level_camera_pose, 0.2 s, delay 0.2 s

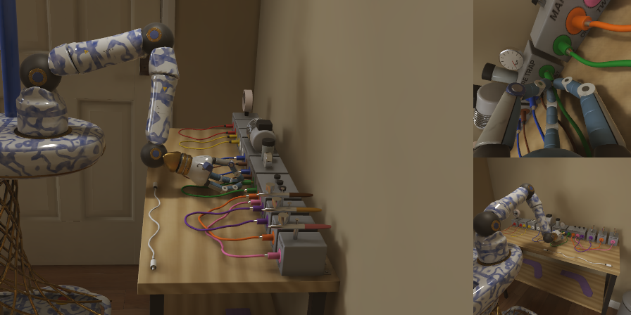R 43 627 1477, 94 32 12, -32 95 -2, 5, tips 0 -11 146, 9 5 145, -8 4 145. Base. Camera 660, 2 35 94, 100 -6 0
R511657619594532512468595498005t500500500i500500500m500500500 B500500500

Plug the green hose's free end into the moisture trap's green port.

R514656619594532512468595498000t500507497i491495495m509495496
